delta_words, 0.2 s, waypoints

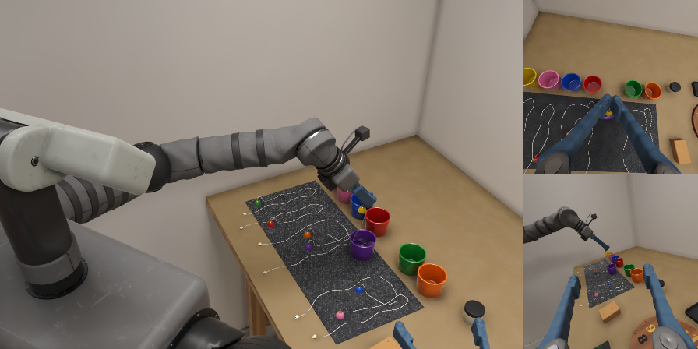R 276 758 543, -8 7 99, 100 6 8, 124. L 219 785 924, 56 80 21, 35 0 -94, 0. Camera 966, -2 61 80, 100 4 0

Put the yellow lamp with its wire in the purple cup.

R right 0 L down 30 tipnear 1 tipleft 2 open 1
